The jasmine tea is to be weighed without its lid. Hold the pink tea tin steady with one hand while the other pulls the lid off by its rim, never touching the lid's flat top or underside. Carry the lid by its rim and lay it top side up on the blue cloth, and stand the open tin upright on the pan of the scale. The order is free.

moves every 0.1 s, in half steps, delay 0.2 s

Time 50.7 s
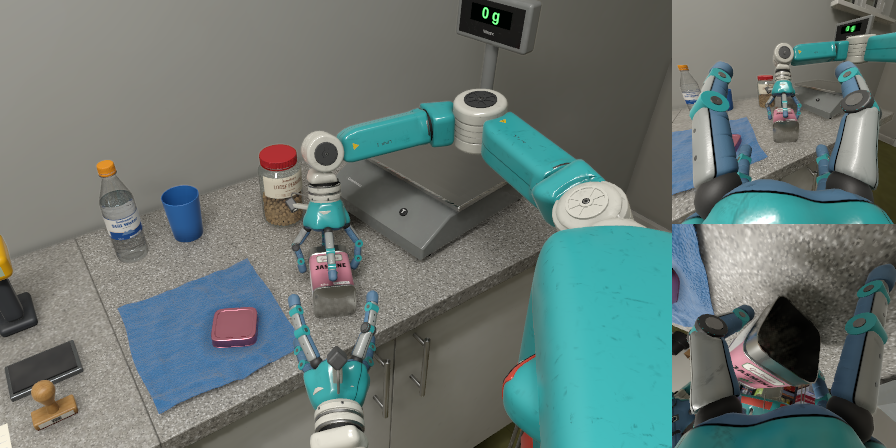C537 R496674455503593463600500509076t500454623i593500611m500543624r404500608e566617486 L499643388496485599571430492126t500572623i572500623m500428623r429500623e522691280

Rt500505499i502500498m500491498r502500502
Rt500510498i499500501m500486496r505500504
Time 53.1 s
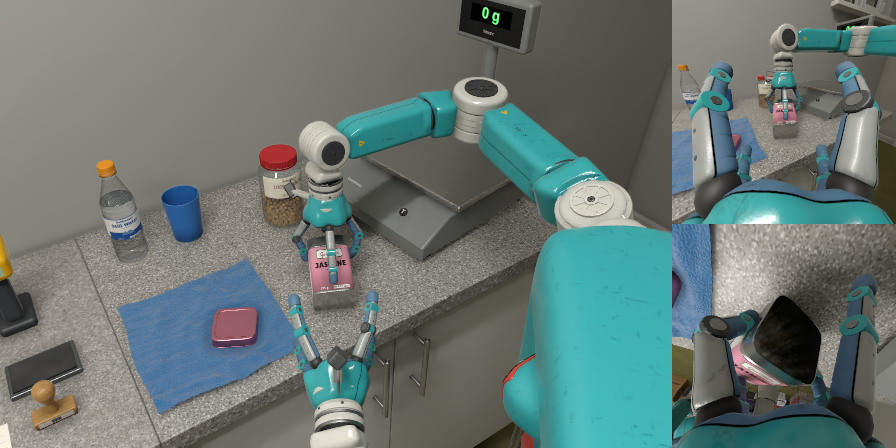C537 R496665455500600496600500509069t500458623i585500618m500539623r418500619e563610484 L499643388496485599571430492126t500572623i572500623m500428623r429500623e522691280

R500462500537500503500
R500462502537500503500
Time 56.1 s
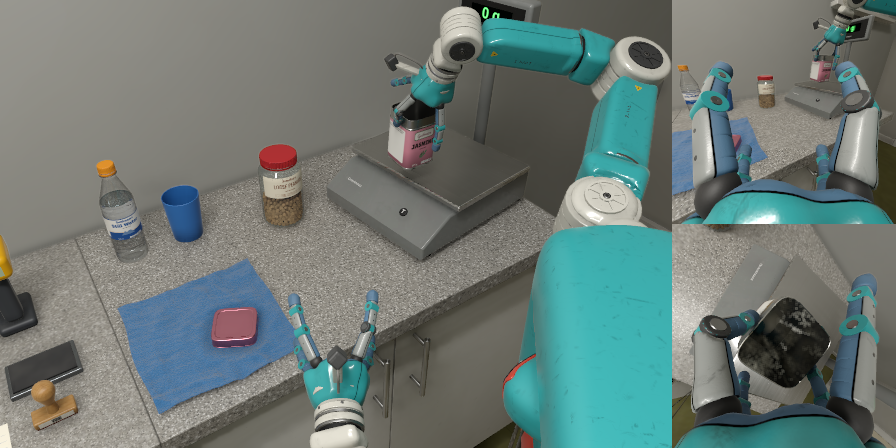C537 R542625510475588541586500551069t500458623i585500618m500539623r424500622e624594478 L499643388496485599571430492126t500572623i572500623m500428623r429500623e522691280

R533522534500494498500
R512528512500496500500
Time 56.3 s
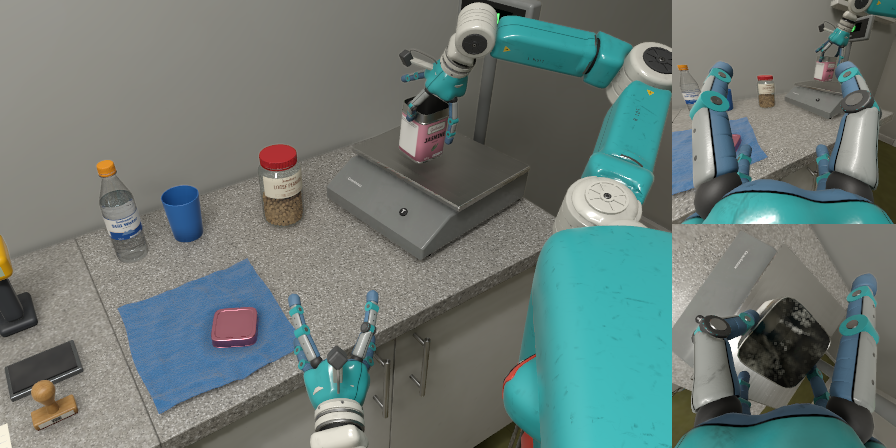C537 R550627519474588539583500556069t500458623i585500618m500539623r424500622e631596474 L499643388496485599571430492126t500572623i572500623m500428623r429500623e522691280

R502526502
R502522498
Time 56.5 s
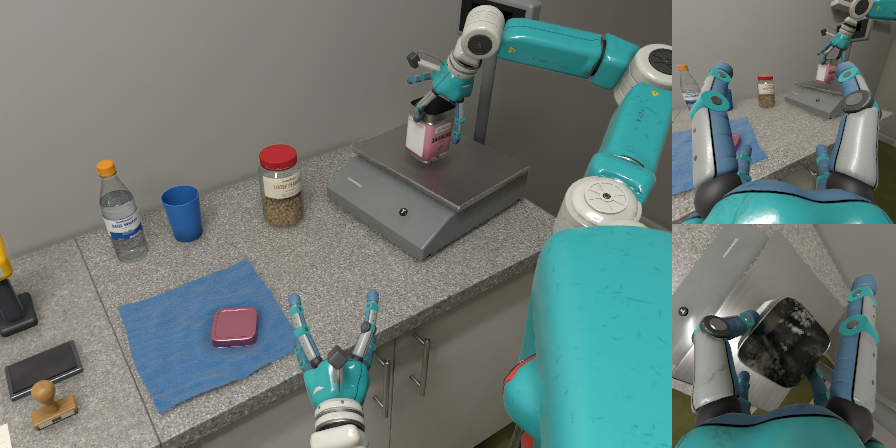C537 R552630521473588539582500557069t500458623i585500618m500539623r424500622e632596474 L499643388496485599571430492126t500572623i572500623m500428623r429500623e522691280

R502512498
hold
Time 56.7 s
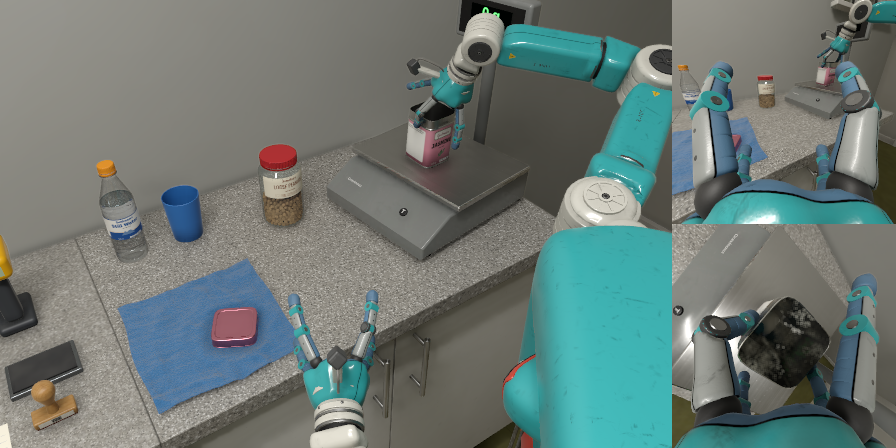C537 R552633521473588539582500558069t500458623i585500618m500539623r424500622e633596473 L499643388496485599571430492126t500572623i572500623m500428623r429500623e522691280

hold
Rt500509499m500488498
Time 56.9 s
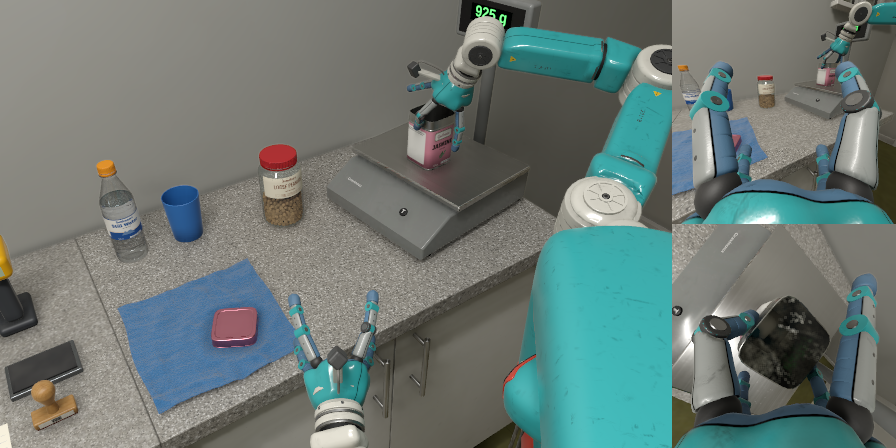C537 R552633521473588539582500558069t500458623i585500618m500539623r424500622e633596473 L499643388496485599571430492126t500572623i572500623m500428623r429500623e522691280

R500500500t500503500m500496500
Rt500499500m500501500
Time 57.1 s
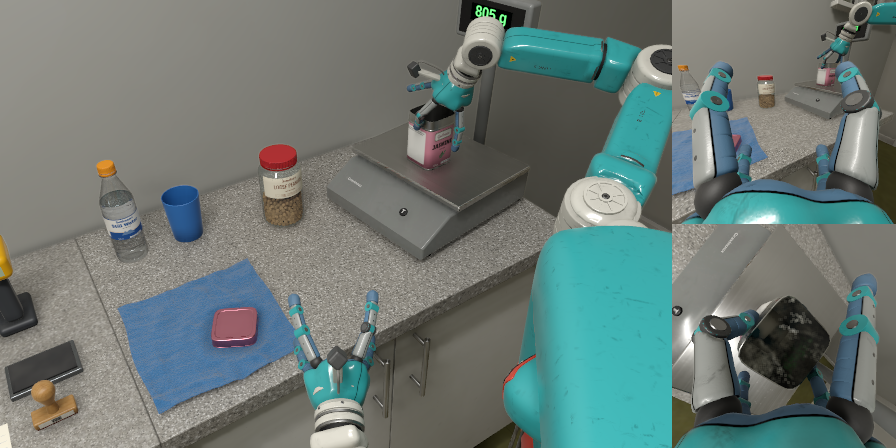C537 R552633521473588539582500558069t500458623i585500618m500539623r424500622e633596473 L499643388496485599571430492126t500572623i572500623m500428623r429500623e522691280

Rt500498500m500502500
R500498500t500497500m500503500
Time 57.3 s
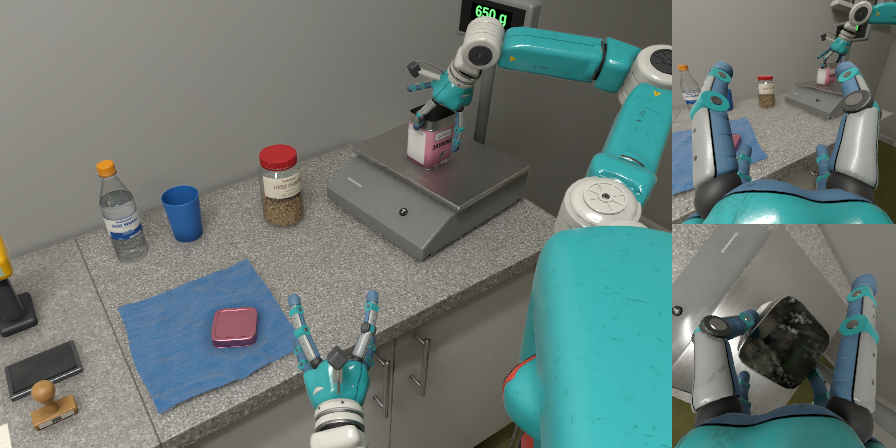C537 R552633521473588539582500558071t500457623i585500618m500540623r424500622e633596473 L499643388496485599571430492126t500572623i572500623m500428623r429500623e522691280

Rt500496500m500504500
Rt500489500i505500496m500513500r490500495
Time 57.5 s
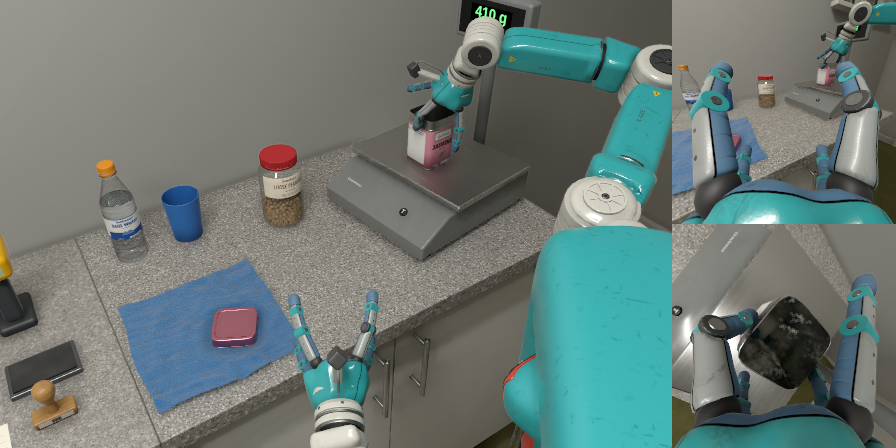C537 R552634521473588539582500557073t500455623i585500618m500541623r424500622e633596473 L499643388496485599571430492126t500572623i572500623m500428623r429500623e522691280

R502494500t500483500i506500496m500519500r488500494
Rt500487500i506500495r488500493
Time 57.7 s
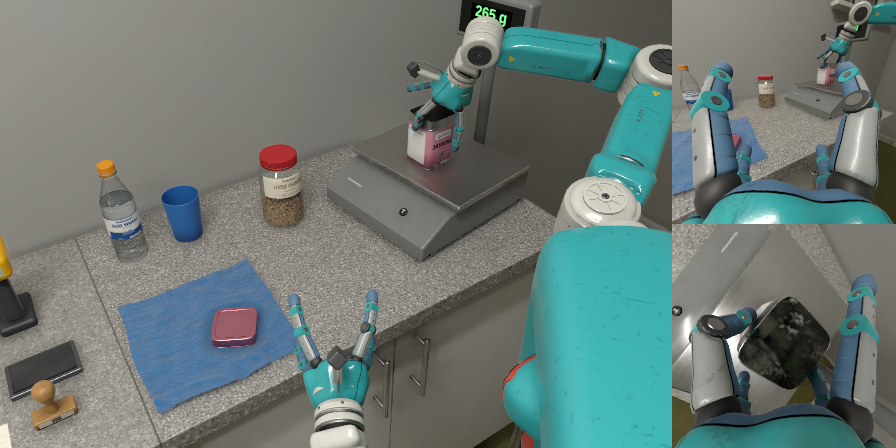C537 R552633521473588539582500557077t500453623i585500618m500544623r424500622e633596473 L499643388496485599571430492126t500572623i572500623m500428623r429500623e522691280

R502490498i507500494r490500493
R502478498i506500495
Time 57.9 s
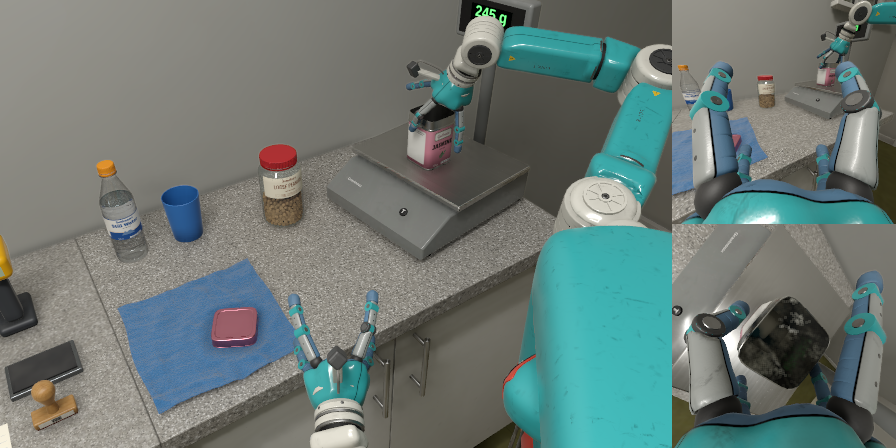C537 R552633521473588539582500558104t500440623i589500614m500558624r413500616e633596473 L499643388496485599571430492126t500572623i572500623m500428623r429500623e522691280

R503464495
R507450493i503500497r495500496e497504505
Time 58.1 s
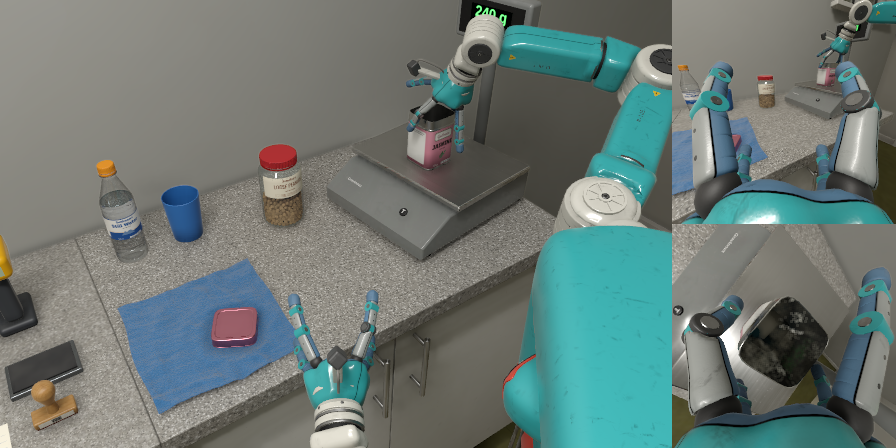C537 R552632521473588539582500557109t500439623i592500612m500561623r412500615e633596473 L499643388496485599571430492126t500572623i572500623m500428623r429500623e522691280

R508438490
R510428488i501500499
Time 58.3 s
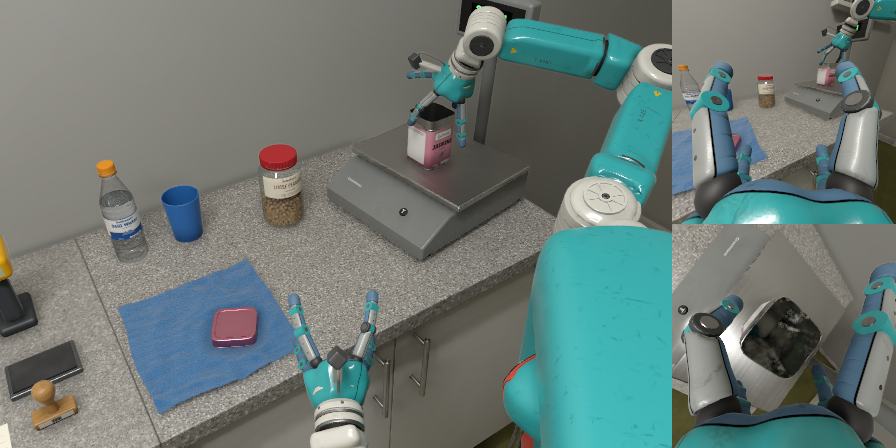C537 R552628520473588539582500558109t500439623i595500610m500561623r410500614e633595473 L499643388496485599571430492126t500572623i572500623m500428623r429500623e522691280

R511424484r497500497
R513420481r497500497
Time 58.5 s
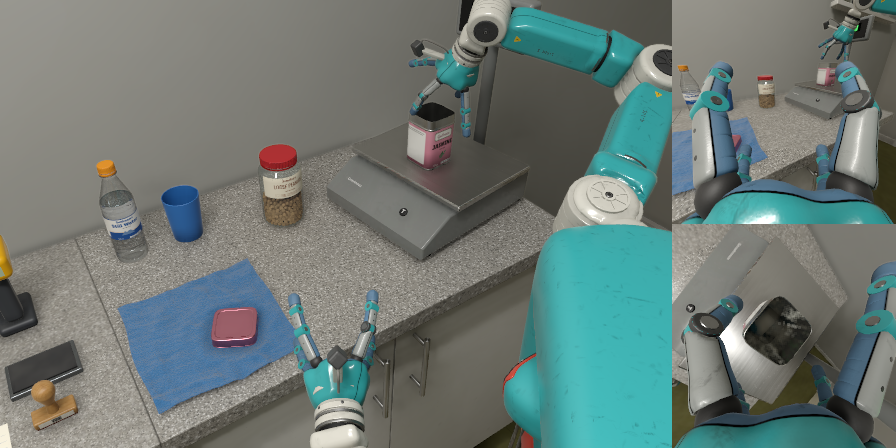C537 R554619519473588539582500558110t500439623i595500609m500561623r407500611e632596474 L499643388496485599571430492126t500572623i572500623m500428623r429500623e522691280

R515422483
R512438486
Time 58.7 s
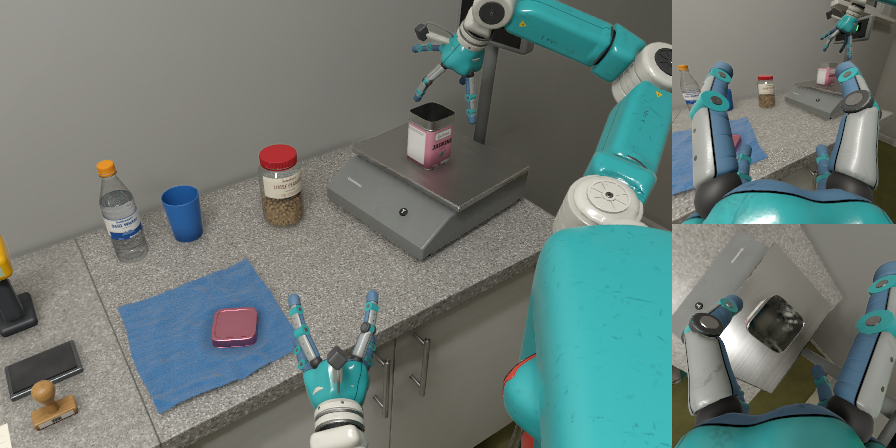C537 R554613517473588538582500558110t500439623i596500608m500561623r407500611e632595474 L499643388496485599571430492126t500572623i572500623m500428623r429500623e522691280

R508458490e485502509
R505480495
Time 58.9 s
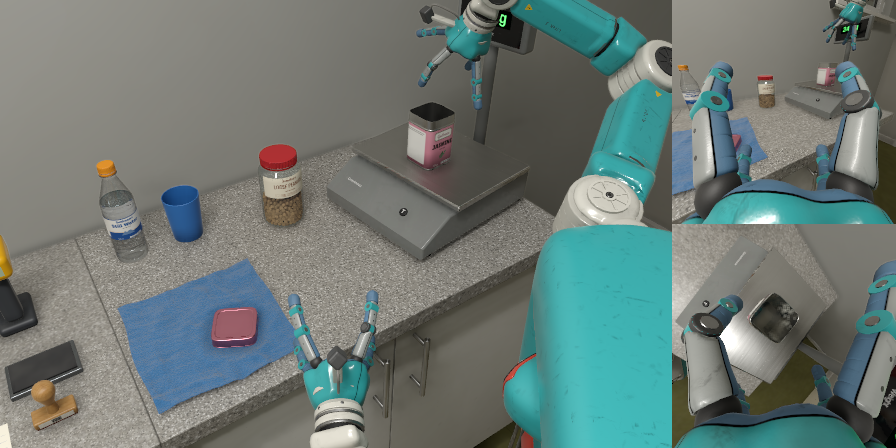C537 R556605515473588538582500558110t500439623i596500608m500561623r407500611e630594474 L499643388496485599571430492126t500572623i572500623m500428623r429500623e522691280

hold
R502496500
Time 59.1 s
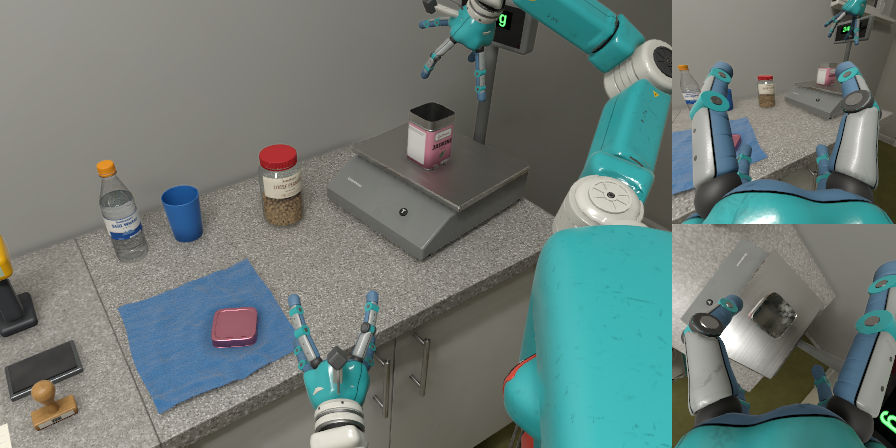C537 R557601514473588538582500558110t500438623i596500608m500561623r407500611e629594475 L499643388496485599571430492126t500572623i572500623m500428623r429500623e522691280

hold
hold
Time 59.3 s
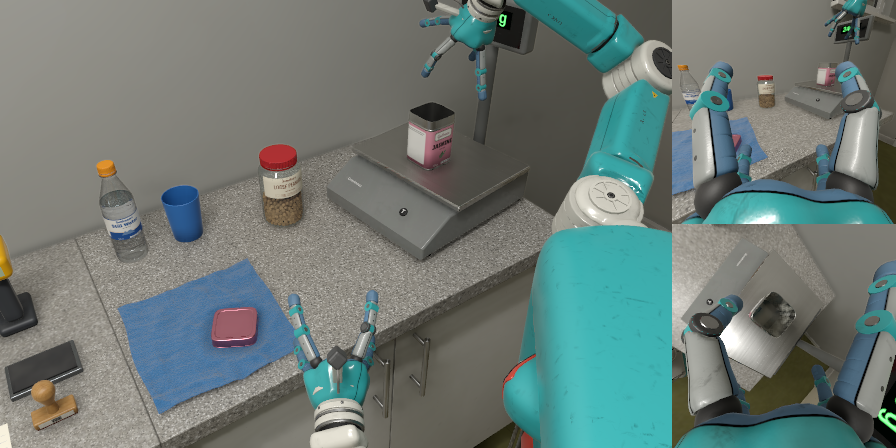C537 R557601514473588538582500558110t500438623i596500608m500561623r407500611e629595476 L499643388496485599571430492126t500572623i572500623m500428623r429500623e522691280

hold
hold
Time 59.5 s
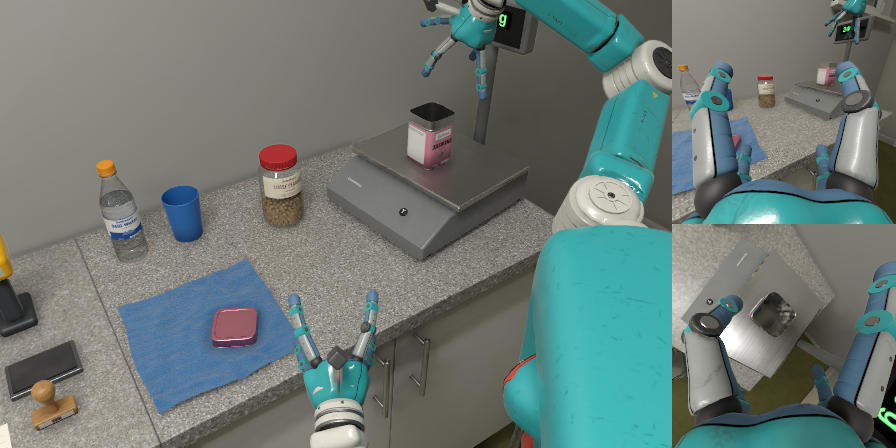C537 R557601514473588538582500558110t500438623i596500608m500561623r407500611e629595476 L499643388496485599571430492126t500572623i572500623m500428623r429500623e522691280

hold
hold
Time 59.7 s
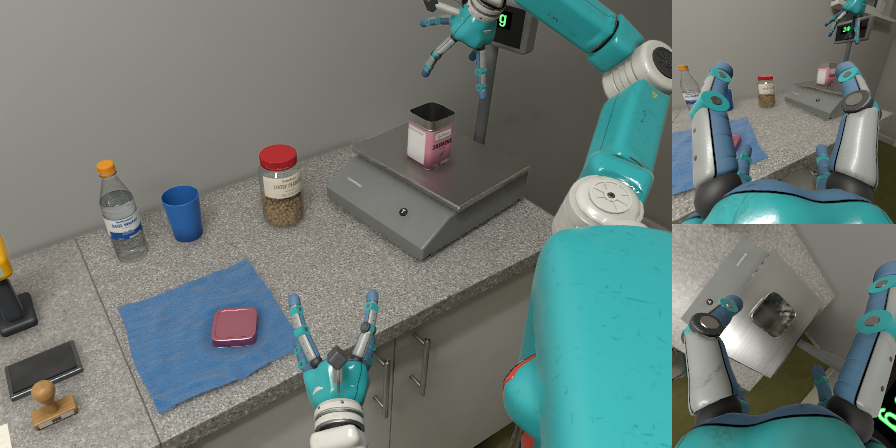C537 R557601514473588538582500558110t500438623i596500608m500561623r407500611e629595476 L499643388496485599571430492126t500572623i572500623m500428623r429500623e522691280

hold
hold
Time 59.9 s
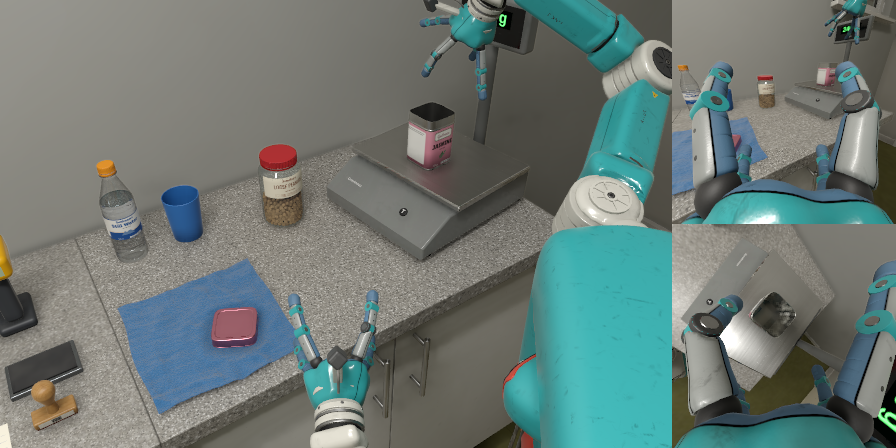C537 R557601514473588538582500558110t500438623i596500608m500561623r407500611e629595476 L499643388496485599571430492126t500572623i572500623m500428623r429500623e522691280

hold
hold
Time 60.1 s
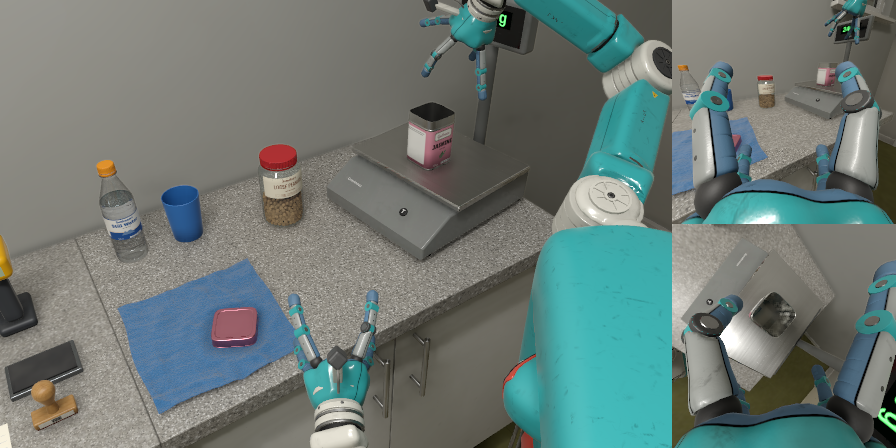C537 R557601514473588538582500558110t500438623i596500608m500561623r407500611e629595476 L499643388496485599571430492126t500572623i572500623m500428623r429500623e522691280

done
